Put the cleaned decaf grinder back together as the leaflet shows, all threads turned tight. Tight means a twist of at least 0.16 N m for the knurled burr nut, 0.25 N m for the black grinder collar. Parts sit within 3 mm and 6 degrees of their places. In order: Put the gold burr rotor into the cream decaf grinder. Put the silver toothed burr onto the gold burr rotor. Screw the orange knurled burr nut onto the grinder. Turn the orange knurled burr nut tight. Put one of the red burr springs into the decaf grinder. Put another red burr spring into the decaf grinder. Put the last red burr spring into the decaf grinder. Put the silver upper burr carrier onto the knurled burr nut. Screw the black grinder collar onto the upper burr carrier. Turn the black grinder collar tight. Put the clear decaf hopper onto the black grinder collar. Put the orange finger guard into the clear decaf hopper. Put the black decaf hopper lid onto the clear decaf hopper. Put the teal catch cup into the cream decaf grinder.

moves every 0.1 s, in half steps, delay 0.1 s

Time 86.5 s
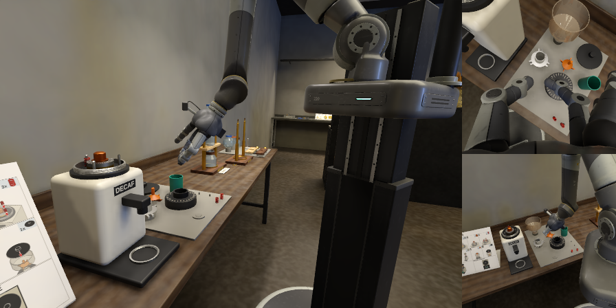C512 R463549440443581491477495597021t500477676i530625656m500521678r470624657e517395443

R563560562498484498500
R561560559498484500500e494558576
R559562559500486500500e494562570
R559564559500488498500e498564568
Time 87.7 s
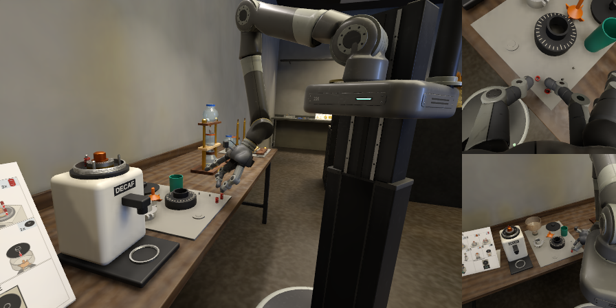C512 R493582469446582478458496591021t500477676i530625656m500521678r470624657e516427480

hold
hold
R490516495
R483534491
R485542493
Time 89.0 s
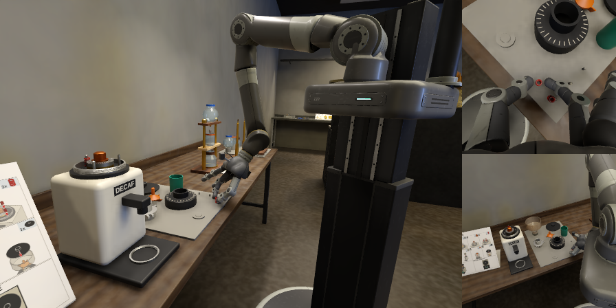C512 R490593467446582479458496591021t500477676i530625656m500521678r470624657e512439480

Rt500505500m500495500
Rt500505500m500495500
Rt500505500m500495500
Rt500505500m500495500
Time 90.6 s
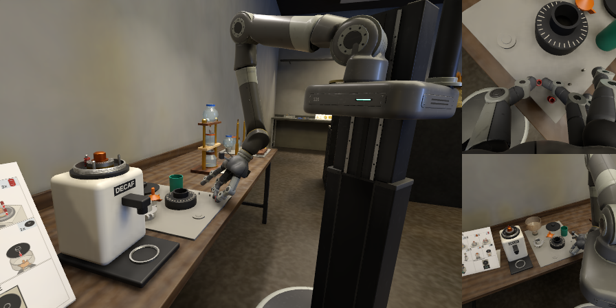C512 R489591467447582478457496590008t500484675i530605672m500514678r470605672e512436479

R453440442500494500500
R447440437500494500500
R447438437500492500500
R447438437500492500500e495438437
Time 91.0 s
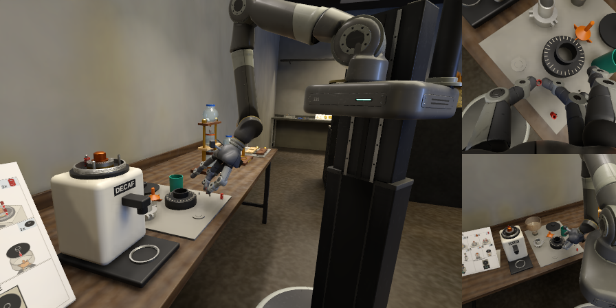C512 R480578455447582477454496589008t500484675i530599675m500514678r470599675e510423469

R447440435500494500500
R445440435500494500500
R447440437498492500500
R447440437498492500500
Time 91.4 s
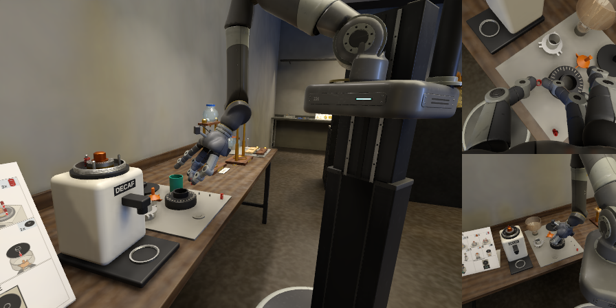C512 R468564441449582474449496586008t500484675i530599675m500514678r470599675e510409456

R445440437500494500500
R445440437500494502500e518458453
R445440435500492502500
R445442435500492500500
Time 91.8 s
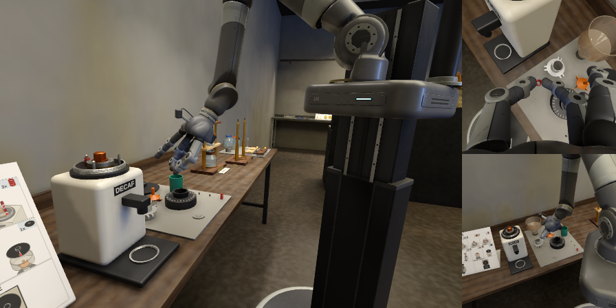C512 R456551427450582471445496583008t500484675i530599675m500514678r470599675e515399446

R445442435500494500500
R445444435498494500500
R445446435498492500500
R449452443500494502500e508492499
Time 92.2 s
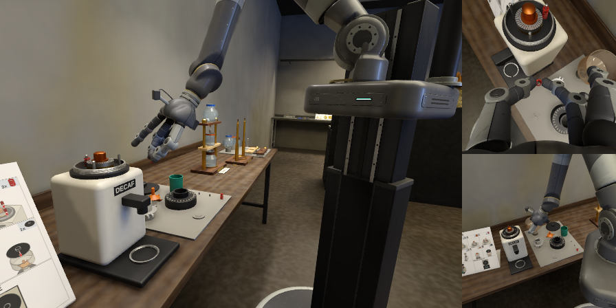C512 R444538413452582469441496581008t500484675i530599675m500514678r470599675e519392441

R454458448500496502500e501492486
R458468448500496500500e496496478
R462482455
R473492468
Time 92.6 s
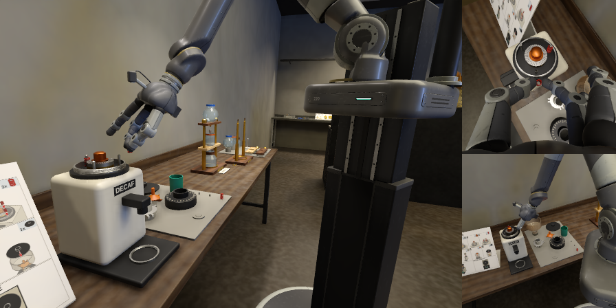C512 R434529401453582467438496578008t500484675i530599675m500514678r470599675e520391439

R487496485
hold
R500500502
hold
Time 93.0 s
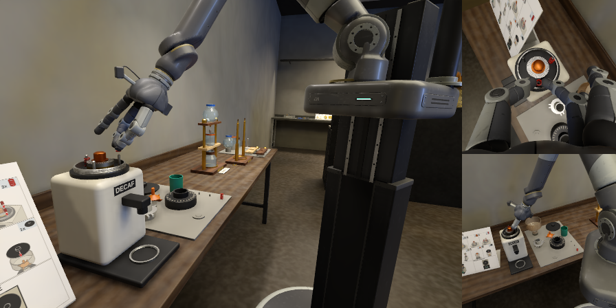C512 R430528396453582467438496578008t500484675i530599675m500514678r470599675e518392436

hold
hold
hold
hold
R500510500500500502500
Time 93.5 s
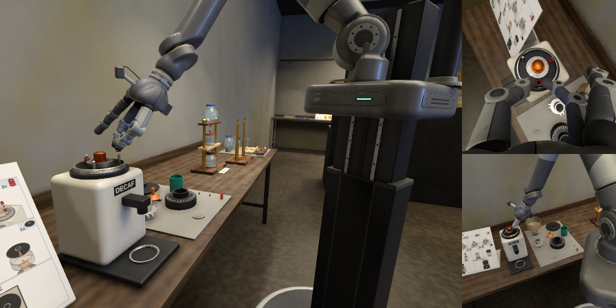C512 R430528396453582467438496578008t500484675i530599675m500514678r470599675e518392436

R502520500e487514509
R502528500e484514495
R500528498e484512481
R500524498502500500500e486510481
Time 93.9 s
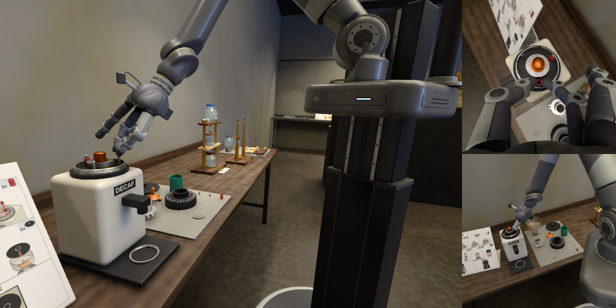C512 R430532397452581467438495578008t500484675i530599675m500514678r470599675e516394437

R500516500
R500508502
hold
hold
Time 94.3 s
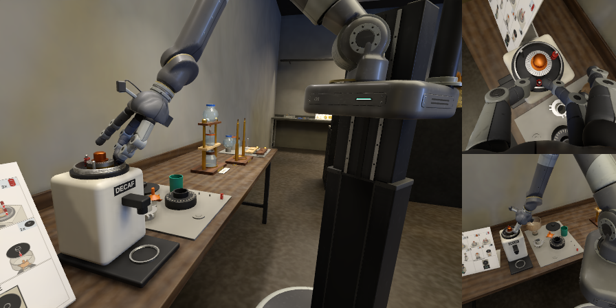C512 R430536396452581467438495578008t500484675i530599675m500514678r470599675e513396434

hold
Rt500506498m500491497
Rt500499500m500499500
Rt500498500m500501500
Rt500497500m500502500
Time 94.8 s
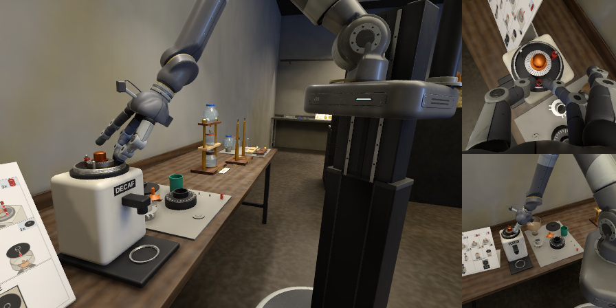C512 R430536396452582467438495578010t500483676i530599675m500516678r470599675e513396434

Rt500497500m500503500
Rt500497500m500504500
Ri500506497r500506497
Rt500498500i500514491r500514491
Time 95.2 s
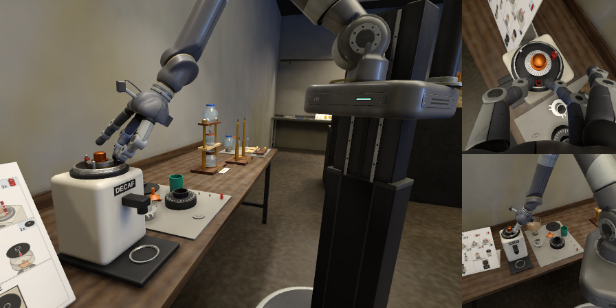C512 R430536396452582467438495578017t500479676i530599675m500519678r470599675e513396434

Rt500498500i500518488r500518488
Ri500516488r500515489
R502494500498502500500i500513490m500501500r500512491
R502486500498504498500r500507494
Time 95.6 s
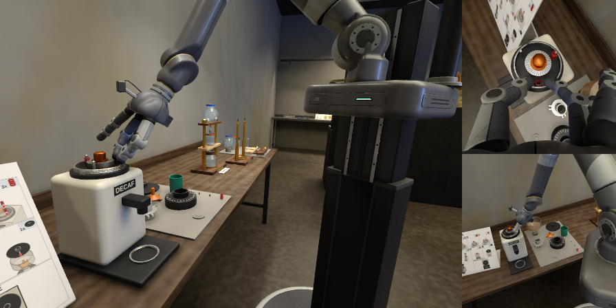C512 R430536396452581467438495578020t500477676i530618663m500520678r470617663e513396434

R504478500498504496500r500505496
R502474502498504496500i500501499r500503497
R502478504498506496500i500501499e516508568
R502480504498506496500e517522590
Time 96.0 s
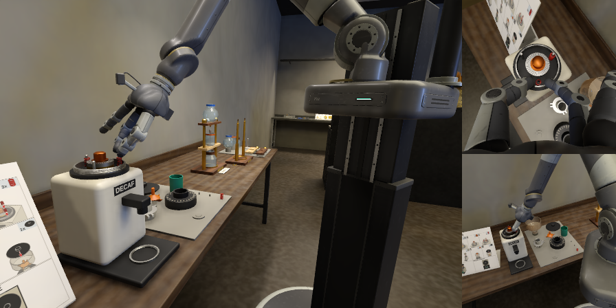C512 R430531397453582468441497581021t500477676i530623658m500521678r470624658e516395441

R516484523493522485500i500502498e526524601
R542492552484544471500
R555508567481558462500
R555524567483562460500i500503497
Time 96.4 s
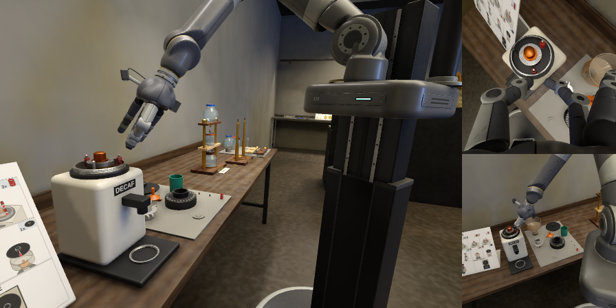C512 R436529405459587473463511592021t500477676i530622659m500521678r470624657e522398459

R553534565487564463500
R551538566489566465500e507498507
R551538566493568465500e502500502
R551540566495568467500e496500496
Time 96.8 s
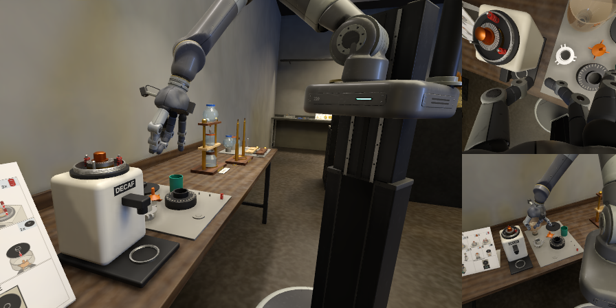C512 R448536420472594481516525596021t500477676i530622659m500521678r470624657e526398465

R549542564499568470500e491498487
R549542562501570470500e485502483
R549544562504570472500
R549546564506570474500e470500455
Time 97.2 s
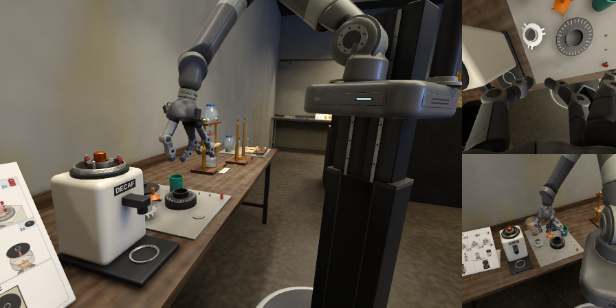C512 R460546434487599490568516572021t500477676i530622659m500521678r470624657e525398463

R549546562510570475500e459498436
R547544560512570477500e454504426
R549548564511552485500e459514442
R552552571507528493500e468522475
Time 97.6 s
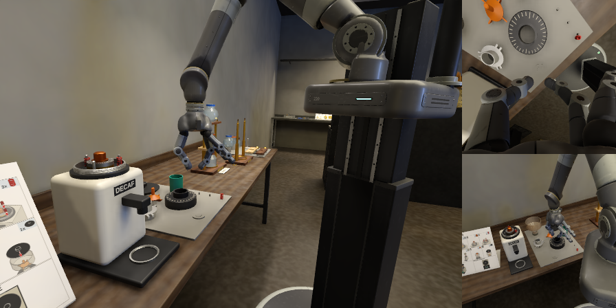C512 R471556448502600499596499527021t500477676i530622659m500521678r470624657e517399452

R558556573e476528502
R556558573502502498500e480534518
R556560571e487540537
R556560569
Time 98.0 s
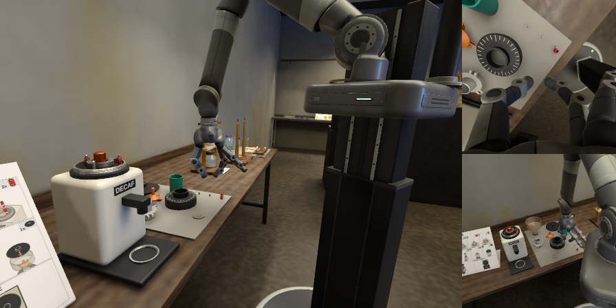C512 R483569464504600500598496519021t500477676i530622659m500521678r470624657e511405452

R549556558
R536550545
R520532526
R505512508
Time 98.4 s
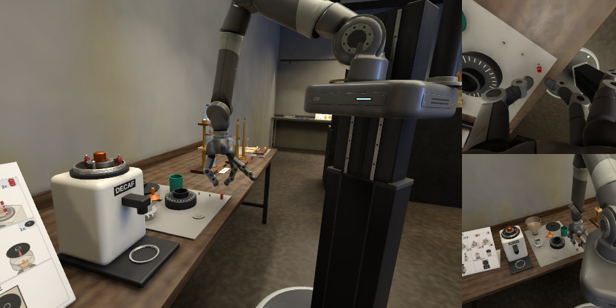C512 R493581476505600500598495520021t500477676i530622659m500521678r470624657e511415463

hold
hold
hold
hold
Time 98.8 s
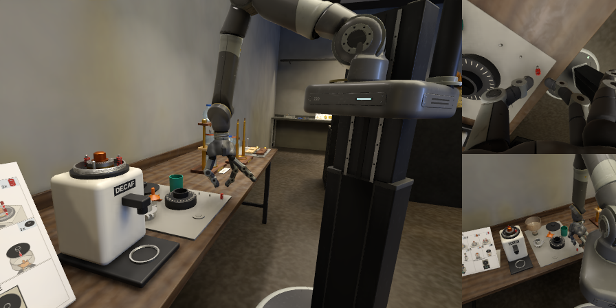C512 R493581476504600501598495520021t500477676i530622659m500521678r470624657e510416464

hold
R500518500
R500536500
R500542500
R500538502
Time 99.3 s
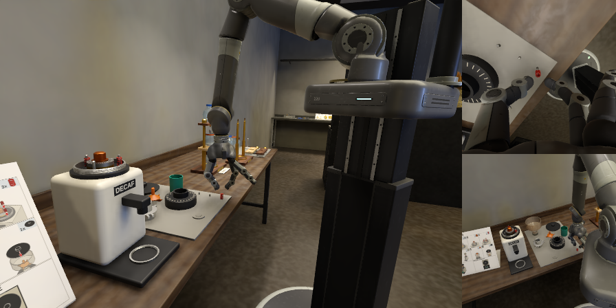C512 R493585476505600501598495520021t500477676i530622659m500521678r470624657e509420464

R502530500
R500522500
R500512500
hold
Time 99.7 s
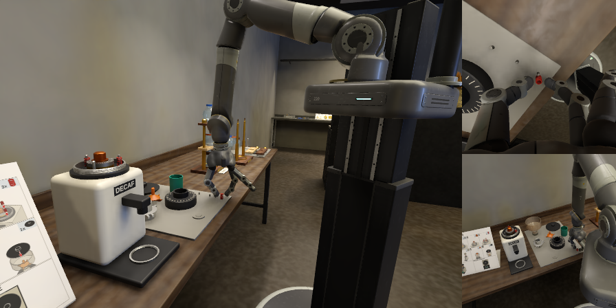C512 R493592476505600501598495520021t500477676i530622659m500521678r470624657e506426465

hold
R500498500
hold
hold
Rt500505500i500503498m500494500
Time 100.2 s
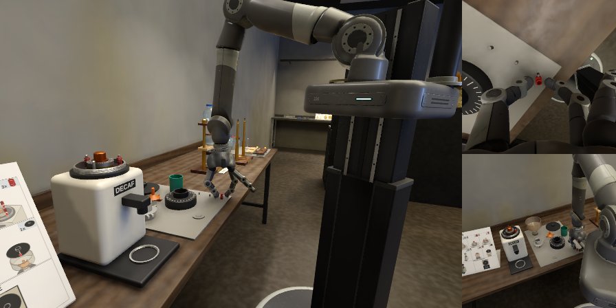C512 R493592476504600501598495520021t500477676i530622659m500521678r470624657e506426465

hold
Rm500494499
Rt500505500m500494499
Rt500501500m500498499
